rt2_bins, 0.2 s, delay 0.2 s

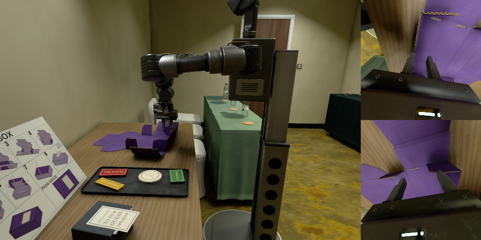R 530 -100 910, 6 7 -100, -100 0 -6, 79. L 452 53 916, 1 -10 -100, 100 0 1, 29. Base. Camera 146 1204 1299, 19 -95 -26, -98 -20 1

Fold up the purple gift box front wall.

0 128 128 128 128 128 128 69 127 128 125 128 128 128 187 128 128 128
